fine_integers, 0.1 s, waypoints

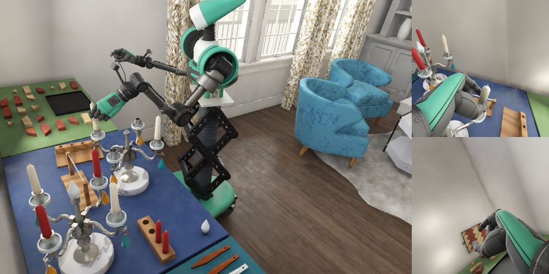R 497 -302 344, 81 57 -12, 53 -64 55, 14, tips 15 26 124, 15 68 126, 6 43 74, -10 40 66, -22 39 59. L 586 395 331, 50 -45 -74, -64 -77 4, 7, tips 15 -31 124, 16 -60 125, 7 -45 63, -10 -43 56, -22 -42 51. Base. Camera 492 1474 891, -28 -80 -52, -96 28 9
49729,-30226,34389,-19275,-13219,-20799,1439,1518,2622,12437,1540,6801,12557,604,4319,7408,-974,4044,6570,-2157,3871,5914,58596,39529,33112,25402,-8982,9663,657,1539,-3114,12371,1615,-6043,12511,673,-4498,6290,-1009,-4309,5586,-2201,-4203,5110,0,0,0

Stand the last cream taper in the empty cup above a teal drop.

49724,-30213,34389,-19313,-13218,-20758,1457,1509,2655,12438,1445,6680,12548,572,4340,7453,-980,3959,6572,-2148,3950,5890,58491,39492,32160,25377,-9024,9789,0,1606,-4314,12010,1778,-4869,12109,671,-4512,6301,-1039,-4250,5603,-2164,-4207,5123,4,-46,1
